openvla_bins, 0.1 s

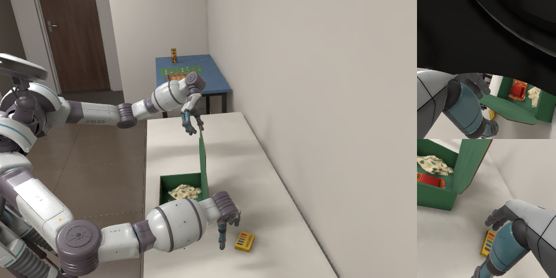R 76 362 1333, 2 88 48, 38 -45 81, 112, tips 21 -8 153, 34 124 155, 9 124 155. L -58 -49 1666, 37 93 4, 50 -23 83, 60, tips 22 -18 153, 33 -98 155, 9 -98 154. Base. Camera 1041, -3 -88 -47

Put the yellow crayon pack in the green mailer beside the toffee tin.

147 124 133 128 128 128 240 128 128 128 128 128 128 128 128 128 128 128 128 128 128 128 129 128 128 128 128 128 128 128 128 128 128 128 128
